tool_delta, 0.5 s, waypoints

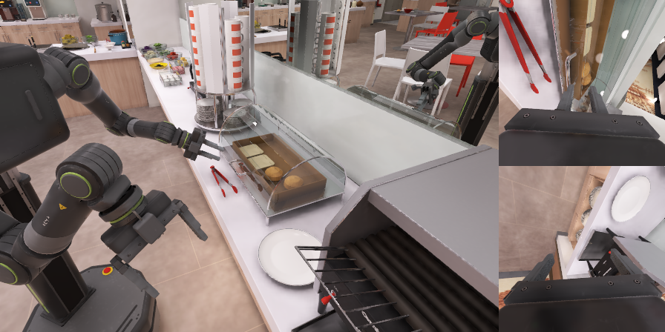R -129 409 315, 48 87 -7, 60 -27 75, 110. L -119 546 909, 90 44 2, 43 -88 18, 30. Camera 1454, 0 55 83, 100 1 0

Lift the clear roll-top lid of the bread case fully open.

R518488539 L507461520
